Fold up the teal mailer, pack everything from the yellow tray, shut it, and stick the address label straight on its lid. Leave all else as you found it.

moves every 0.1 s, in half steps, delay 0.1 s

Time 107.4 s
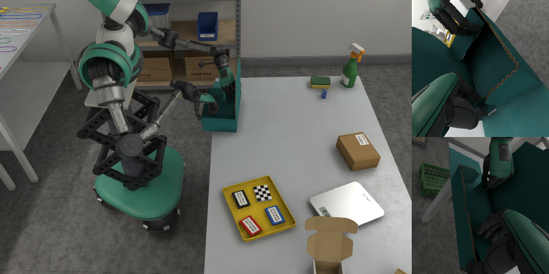C544 R484773570506599490573503568050t516512624i521576625m504578625r487576621l472578609e414745493 L514783612535594498502501600000t516456623i516445626m506455562r490457556l478458551e437744689

hold
R506500500499498501500t500518495i500489498m500491499r500498500l500498500
Rt498500501i500497501m500494501r500492500l500492500
Rt497495502i501499501r500489500l500489500
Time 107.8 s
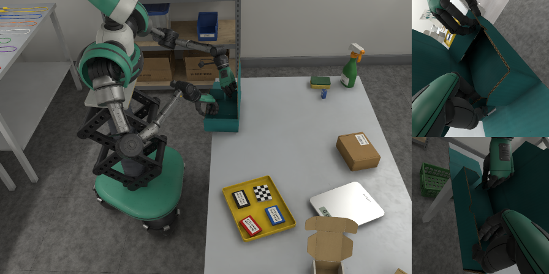C544 R485773570505599490572503569012t518539620i520562623m504570623r487574621l472576609e414745493 L514783613535594499502501600000t516456623i516445626m506455562r490457556l478458551e437744689

R504502502500500500500t498497502m500499501r500493500l500493500
R504504499500502500500t500501499i500500499m500501499r500503500l500503500
R506504497500504500500i500501499m500503499r500506500l500509500
R506504497500504500500i500502499m500503499r500506500l500509500
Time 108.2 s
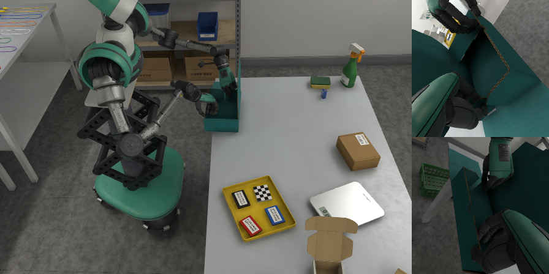C544 R485773570506599490573503568014t518536621i521562623m504568624r487568621l472570610e415745494 L514783613535594499502501600000t516456623i516445626m506455562r490457556l478458551e437744689

R507504499500504500500t500500499i500503500m500504500r500507500l500506500
R510504499500506500500t499499500i500503501m500504500r500507500l500504500
R510504499500506500500t498491502i500507502m500507501r500508500l500506500
R510504499500504500500t496483504i500509502m500510502r500506500
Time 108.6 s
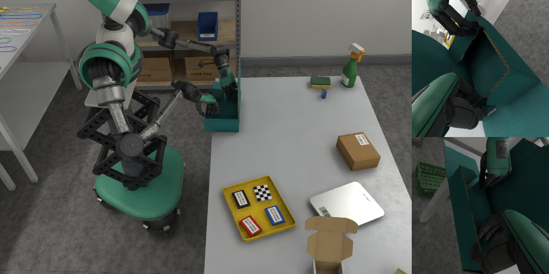C544 R486773570506599490575502566019t519535620i521566623m504573623r487577621l473579610e415745494 L514783613535594499502501600000t516456623i516445626m506455562r490457556l478458551e437744689

R507504499500504500500t495479504i500509502m500510502r500502500l500502500
R507502499500504500500t495480502i500507501m500509502r500499500l500499500
R507502499500504500500t496485500
Rt497490500i500503500
